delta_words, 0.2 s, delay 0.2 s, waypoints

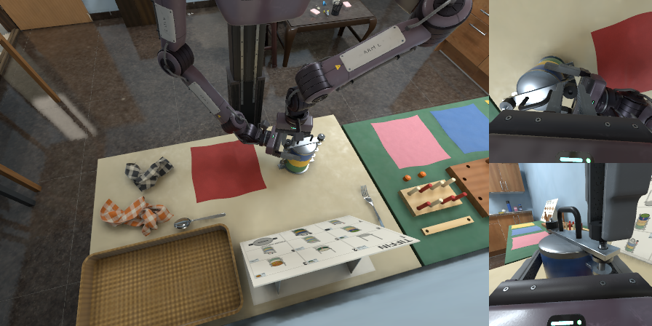R 215 724 498, 95 0 -30, -30 -1 -95, 95. L 160 663 477, 0 100 0, -99 0 13, 23. Base. Camera 844, 1 86 51, 100 -1 0

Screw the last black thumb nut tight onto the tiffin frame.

R down 1 tipaway 0 close 5 L down 7 tipaway 0 close 23 B500500500
